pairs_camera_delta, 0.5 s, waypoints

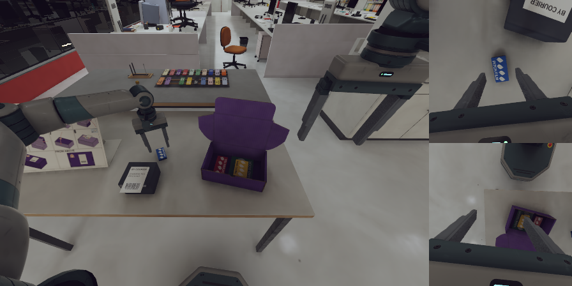R 271 -16 369, 0 71 70, -99 -8 9, 114. L -267 17 756, 0 71 70, -91 29 -30, 72. Base. Head 7 44. Camera 1382, 0 -71 -70

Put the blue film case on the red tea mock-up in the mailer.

R: position x=+0 y=+0 z=+0 | L: position x=-1 y=+32 z=+31 rotation rx=+0.3 ry=-0.4 rz=-0.5 | base forward=+0 left=+0 turn_left=+0.0 | head pan=+0.1 tilt=+0.0
